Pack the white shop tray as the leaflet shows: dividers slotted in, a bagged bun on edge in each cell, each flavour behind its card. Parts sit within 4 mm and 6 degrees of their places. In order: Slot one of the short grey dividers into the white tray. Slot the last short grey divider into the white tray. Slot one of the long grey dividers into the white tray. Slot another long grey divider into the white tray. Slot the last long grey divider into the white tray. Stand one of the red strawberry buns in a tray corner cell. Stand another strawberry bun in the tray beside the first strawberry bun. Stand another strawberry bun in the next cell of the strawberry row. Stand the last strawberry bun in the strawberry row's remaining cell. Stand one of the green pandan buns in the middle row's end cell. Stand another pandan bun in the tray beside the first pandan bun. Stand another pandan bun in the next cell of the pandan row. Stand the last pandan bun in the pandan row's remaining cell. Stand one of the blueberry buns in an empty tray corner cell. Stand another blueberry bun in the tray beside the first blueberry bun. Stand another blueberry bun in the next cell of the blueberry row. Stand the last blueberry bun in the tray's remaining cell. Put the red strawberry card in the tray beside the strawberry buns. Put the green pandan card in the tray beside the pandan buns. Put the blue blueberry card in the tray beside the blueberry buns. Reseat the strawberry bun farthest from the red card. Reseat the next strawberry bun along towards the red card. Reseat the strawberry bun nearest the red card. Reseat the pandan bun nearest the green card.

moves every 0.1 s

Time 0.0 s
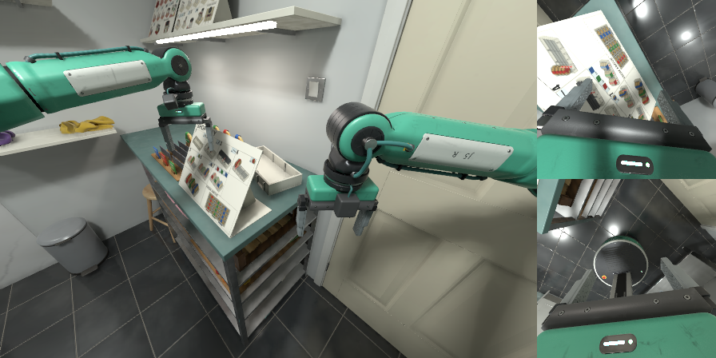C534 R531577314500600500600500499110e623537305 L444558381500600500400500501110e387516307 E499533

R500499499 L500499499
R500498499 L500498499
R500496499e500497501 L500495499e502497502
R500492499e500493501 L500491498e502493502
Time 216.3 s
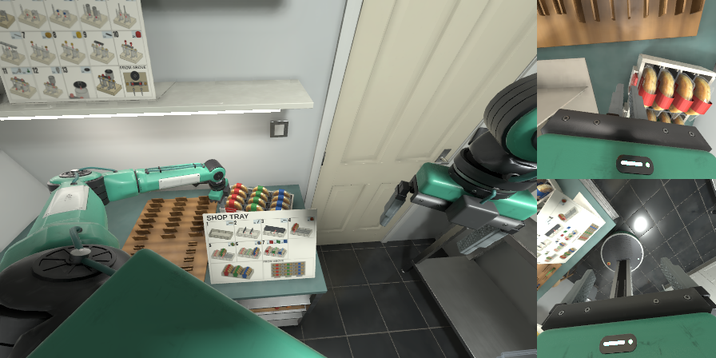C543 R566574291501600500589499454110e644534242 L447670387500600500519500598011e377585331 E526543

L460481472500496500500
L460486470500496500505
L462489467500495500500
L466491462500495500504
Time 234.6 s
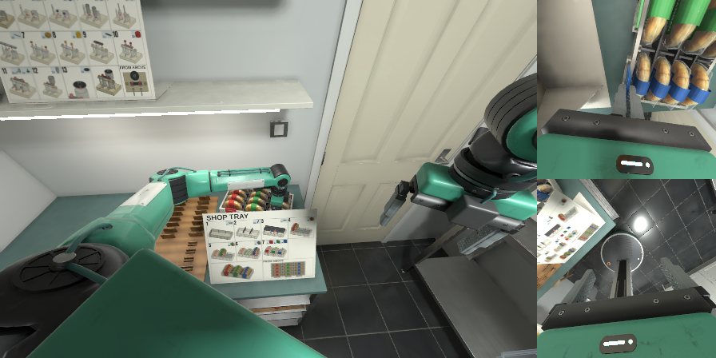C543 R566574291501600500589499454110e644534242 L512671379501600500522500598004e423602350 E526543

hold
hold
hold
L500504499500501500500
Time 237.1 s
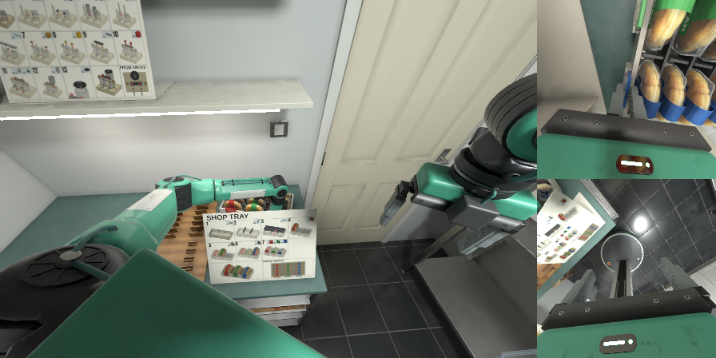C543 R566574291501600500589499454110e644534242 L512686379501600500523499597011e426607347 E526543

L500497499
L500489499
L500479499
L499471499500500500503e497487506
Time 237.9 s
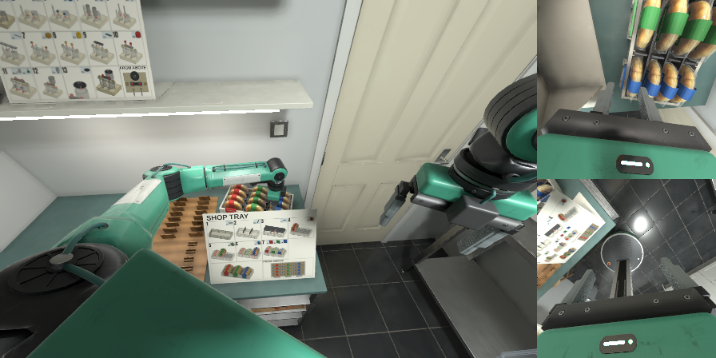C543 R566574291500600500589500454110e644534242 L508664382501600501523499597041e420598351 E526543

L464481523499500500516
L458490526
L457493527500500500516
L458495527
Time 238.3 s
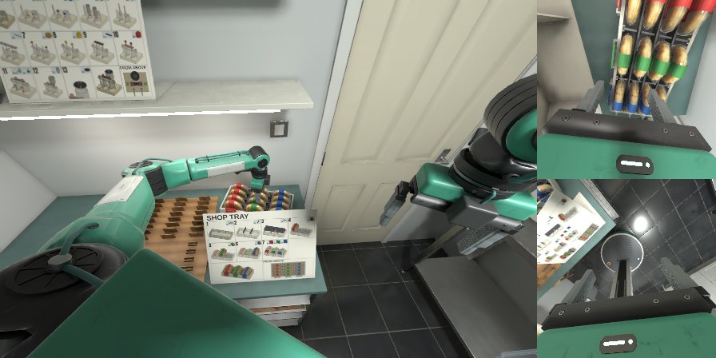C543 R566574291501600500589499454110e644534242 L491660394501600500523500597073e410593349 E526543

L459494527500500500516
L459494527
L459494527500499500514e487490497
L460494525e489490498
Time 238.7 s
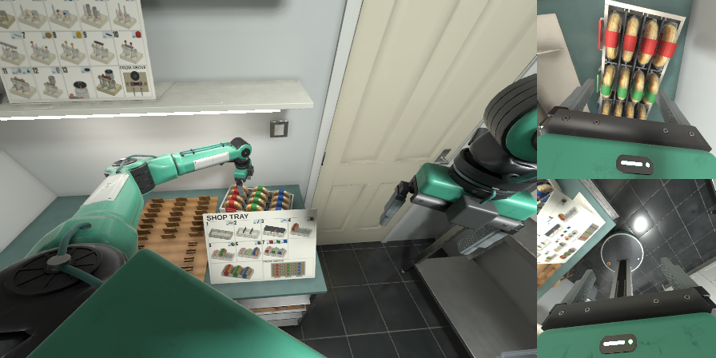C543 R566574291501600500589499454110e644534242 L473658407501600500522500597103e402589347 E526543

L463494523500500500507
L471496518
L482497511
L491497505501500501500
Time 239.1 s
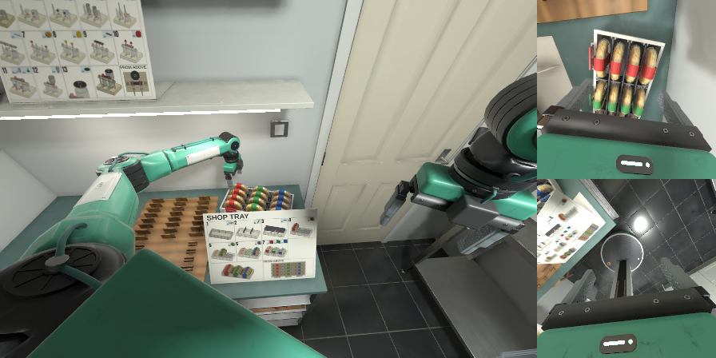C543 R566574291501600500589499454110e644534242 L462656415501600499523500597110e399587346 E526543

L497498501
hold
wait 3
L501499498
L502498497
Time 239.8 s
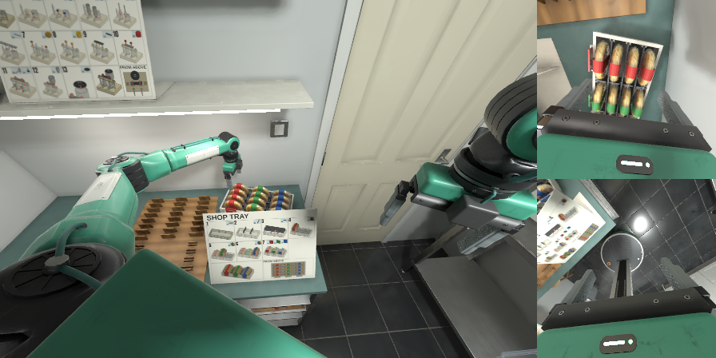C543 R566574291501600500589499454110e644534242 L462656415501600500523500597110e399587346 E526543

hold
hold
L500499499
hold
L500502502500500500460
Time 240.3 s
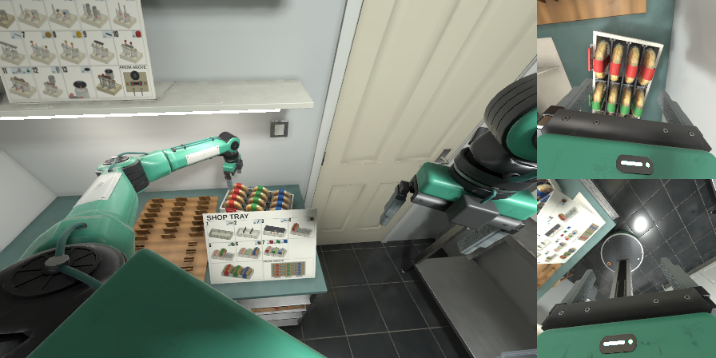C543 R566574291501600500589499454110e644534242 L462656415501600500523500597110e399587346 E526543

L501507507500500500460
L501510510500500500460
L501512512500500500460
L501512512501499500465
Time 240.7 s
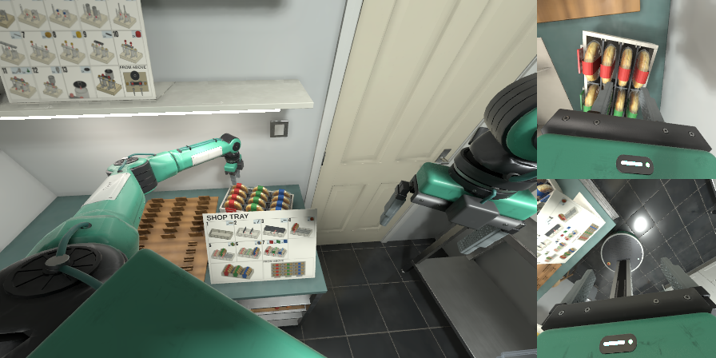C543 R566574291501600500589499454110e644534242 L462661420501600499523500597035e403589348 E526543

L501512512
L501511512
L502511512
L501512511
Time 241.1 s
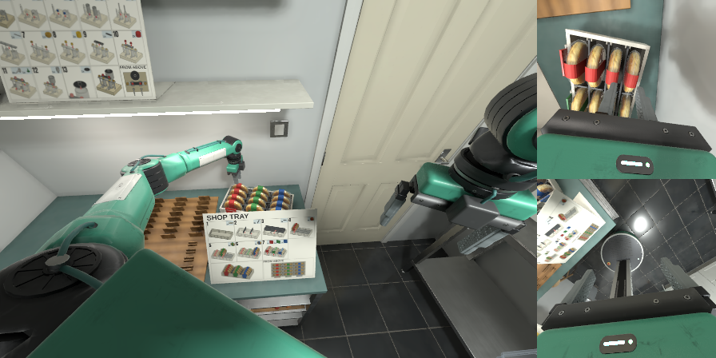C543 R566574291501600500589499454110e644534242 L463667426501600500522500598031e410591350 E526543

L500514508
L500515505
L500514501
L501513499
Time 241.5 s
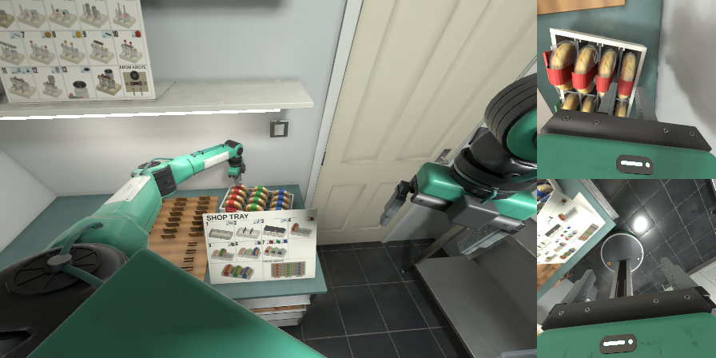C543 R566574291501600500589499454110e644534242 L463674428501600500522500598031e415595350 E526543

L500513498
L500512498
L500512498
L501512499
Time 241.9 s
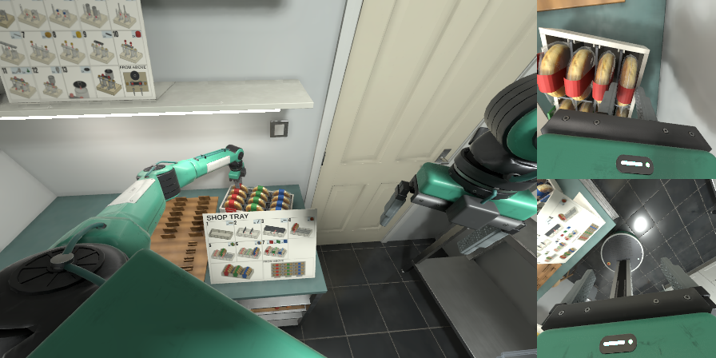C543 R566574291501600500589499454110e644534242 L463680428501600500522500598031e417597350 E526543

L500511499
L500508498
hold
hold
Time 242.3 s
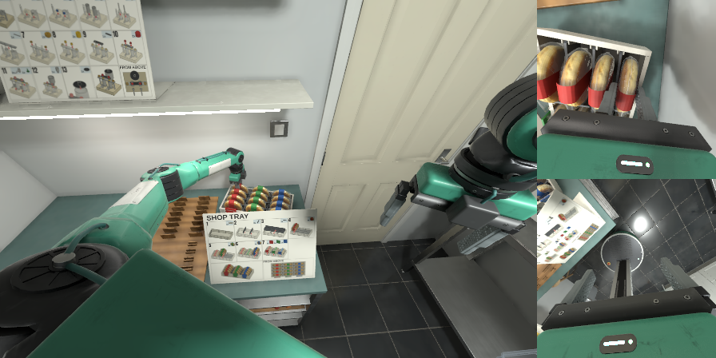C543 R566574291501600500589499454110e644534242 L463684428501600500522500598031e419599350 E526543

L501498499500500500494
hold
L500498498
hold
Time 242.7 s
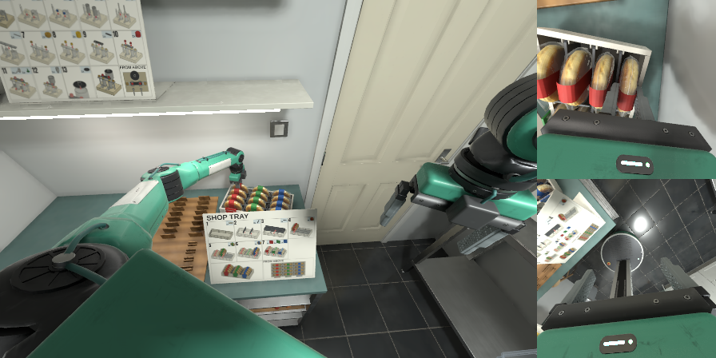C543 R566574291501600500589499454110e644534242 L463683428501600500522500598025e419599350 E526543

L500499498
hold
hold
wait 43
L500498498500500500490
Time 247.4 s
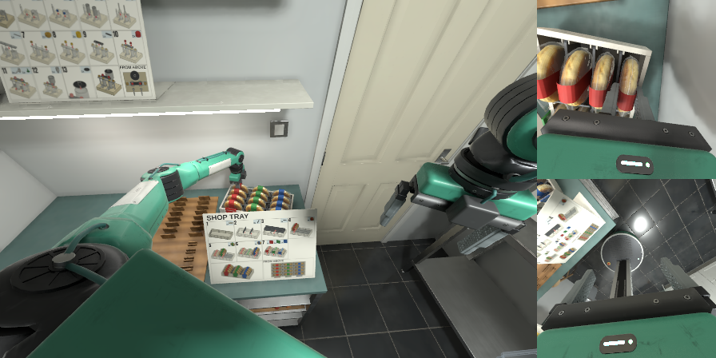C543 R566574291501600500589499454110e644534242 L463684428501600500522500598025e419599350 E526543

hold
hold
hold
hold
L500497498e503496502
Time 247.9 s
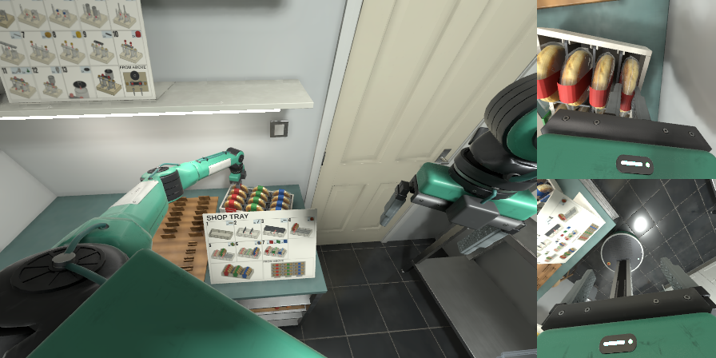C543 R566574291501600500589499454110e644534242 L463683428501600500522500598017e419599350 E526543

L500495498
L500494500
L500496500
L501497501
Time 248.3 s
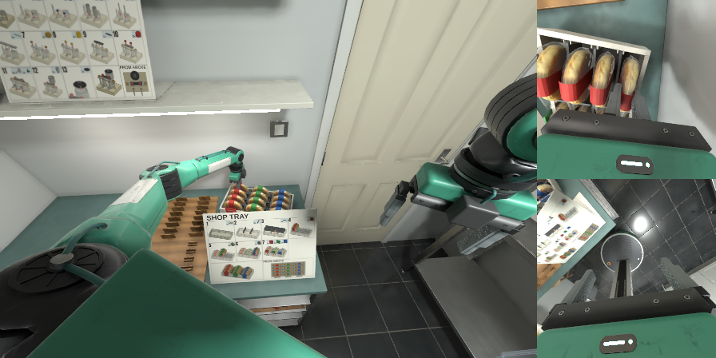C543 R566574291501600500589499454110e644534242 L463682428501600500522500598017e419598350 E526543

L501499501500500500505
L501500500
L500501498
L500501498501500500497
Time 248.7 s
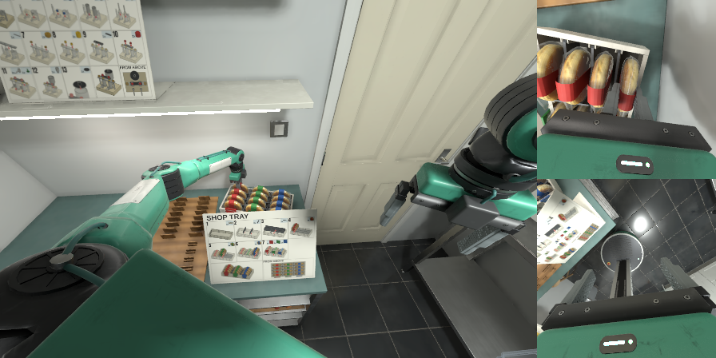C543 R566574291501600500589499454110e644534242 L463683429501600500522500598021e420598350 E526543

L500501498
L500500498500500500500
hold
L500498499
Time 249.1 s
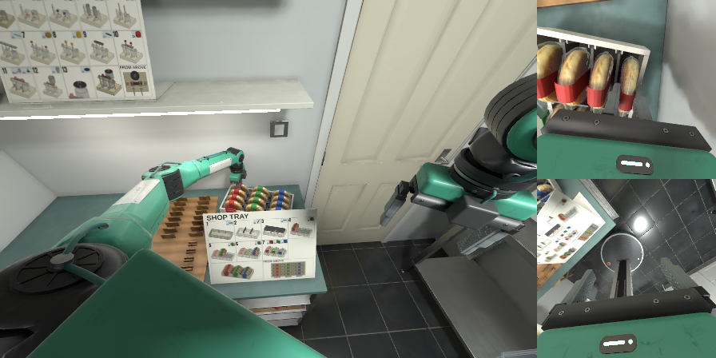C543 R566574291501600500589499454110e644534242 L463684429501600500522500598020e420598350 E526543

L500498499500500500512
hold
hold
hold
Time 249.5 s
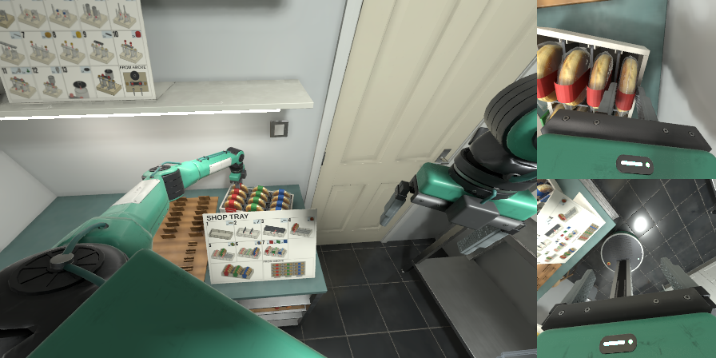C543 R566574291501600500589499454110e644534242 L463684429501600500522500598032e420598350 E526543

L500497498
L500489498
L500479498
L500474498
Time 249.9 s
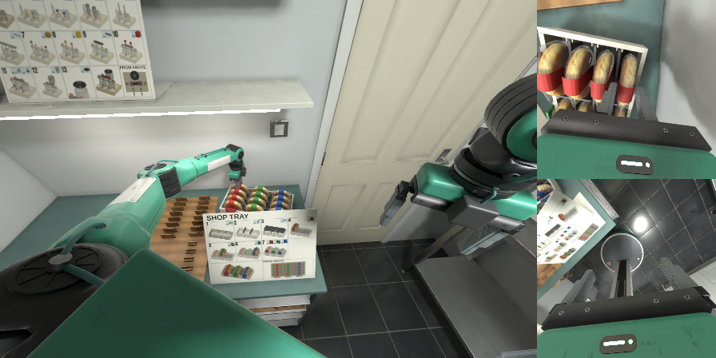C543 R566574291501600500589499454110e644534242 L463678429501600500522500598032e418597350 E526543

L499474496
L498481487
L496489478
L496496475
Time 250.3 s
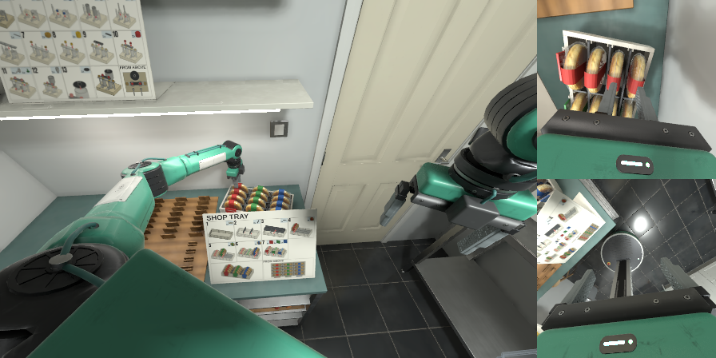C543 R566574291501600500589499454110e644534242 L462671423501600500522499598032e409593349 E526543

L497500478
L498500486
L500499495
hold
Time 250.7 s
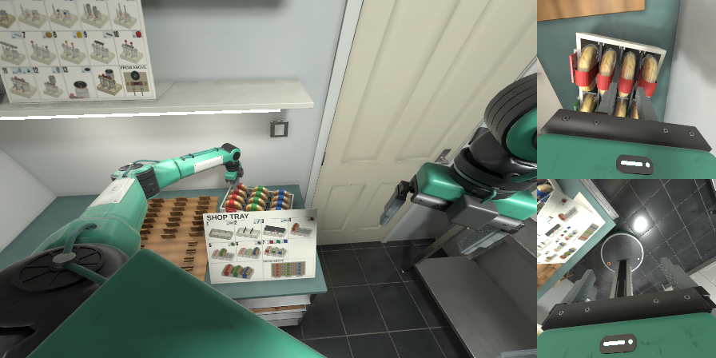C543 R566574291501600500589499454110e644534242 L461672419501600500522500598032e404593347 E526543

hold
L500506498
L500512498
L500514498
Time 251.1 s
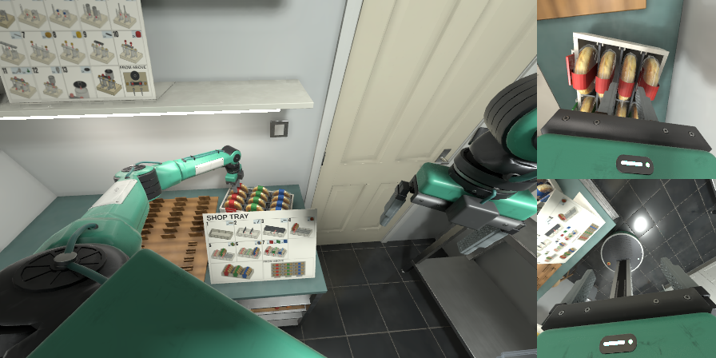C543 R566574291501600500589499454110e644534242 L461676418501600500522500598032e405595346 E526543

L501512498
L500512498
L500511499e508503502
L500511499
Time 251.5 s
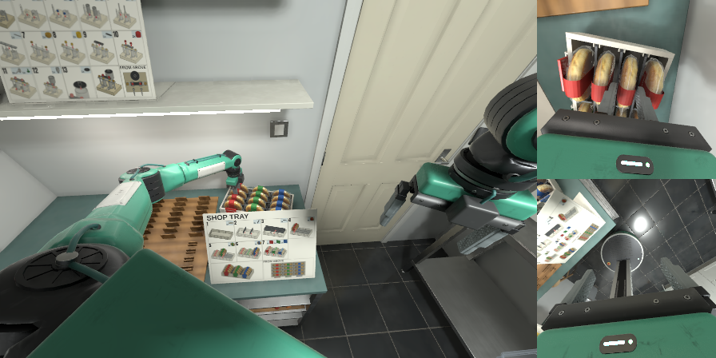C543 R566574291501600500589499454110e644534242 L461681418501600500522500598032e407597346 E526543

L501510499
L501506498
L500501498
hold
